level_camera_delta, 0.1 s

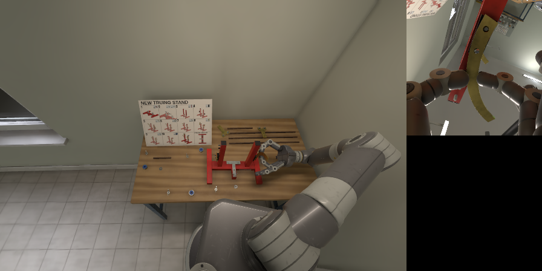R 291 797 410, -100 -6 3, -5 32 -95, 9, tips 0 -19 159, 30 95 176, 0 13 161, -30 95 177. Base. Camera 981, 0 83 55, 100 0 0

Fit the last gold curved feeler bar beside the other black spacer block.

R494500500500500500491t500508496m500487493r500500500 B500500500
